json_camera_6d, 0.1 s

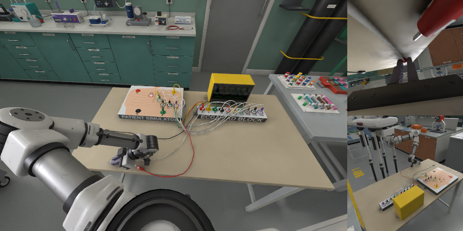R -275 213 659, -81 43 41, 6 74 -67, 11. Base. Camera 1465, 0 -68 -74
{"arm": {"position": [-0.275, 0.213, 0.659], "rotation": [0.588, 0.512, 0.626, 0.061, 0.744, -0.665], "gripper": 0.011}, "base": [0.000, 0.000, 0.000]}

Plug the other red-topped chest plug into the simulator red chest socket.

{"arm": {"position": [-0.273, 0.184, 0.645], "rotation": [0.622, 0.476, 0.622, 0.087, 0.747, -0.659], "gripper": 0.000}, "base": [0.000, 0.000, 0.000]}
